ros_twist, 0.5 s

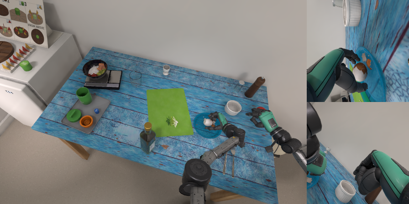R 634 -178 154, 67 32 -67, 60 30 74, 0, tips 21 44 80, 17 48 125, 6 44 74, -10 40 66, -22 38 60. L 650 -11 29, 32 63 -71, -90 44 0, 66, tips 15 -6 125, 24 -87 125, 6 -87 125, -10 -40 66, -21 -39 60. Base. Camera 201 352 923, 55 -3 -84, -1 -100 3

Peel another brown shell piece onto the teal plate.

right_twist: {linear: {x: 0.000, y: 0.000, z: 0.000}, angular: {x: 0.00, y: 0.00, z: 0.00}}
right_gripper: {position: 0.000}
right_thumb: {thumb_x: 0.000, thumb_y: 0.000, thumb_z: 0.000}
right_index: {index_x: 0.000, index_y: 0.000, index_z: 0.000}
right_middle: {middle_x: 0.000, middle_y: 0.000, middle_z: 0.000}
right_ring: {ring_x: 0.000, ring_y: 0.000, ring_z: 0.000}
right_little: {little_x: 0.000, little_y: 0.000, little_z: 0.000}
left_twist: {linear: {x: 0.000, y: 0.000, z: 0.000}, angular: {x: 0.00, y: 0.00, z: 0.00}}
left_gripper: {position: 0.052}
left_thumb: {thumb_x: 0.000, thumb_y: -0.015, thumb_z: 0.000}
left_index: {index_x: 0.000, index_y: 0.018, index_z: 0.000}
left_middle: {middle_x: 0.000, middle_y: 0.017, middle_z: 0.000}
left_ring: {ring_x: 0.000, ring_y: 0.000, ring_z: 0.000}
left_little: {little_x: 0.000, little_y: 0.000, little_z: 0.000}
cmd_vel: {linear: {x: 0.000, y: 0.000}, angular: {z: 0.000}}
